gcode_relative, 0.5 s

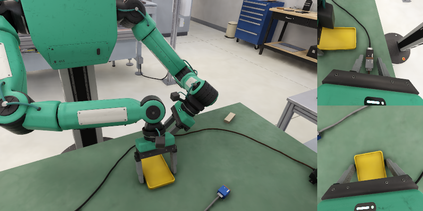R 655 104 15, 36 -4 -93, -11 -99 0, 98. L 512 209 32, -18 -59 -79, -95 31 -1, 42. Camera 1015 -116 546, -72 42 -55, 47 88 6

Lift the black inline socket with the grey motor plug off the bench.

T1 G91 G1 X-0.6 Y-0.3 Z-0.1 A0.2 B0.2 C0.1 S110.0
T2 G91 G1 X0.0 Y-0.5 Z-0.3 A0.0 B0.0 C0.0 S45.9
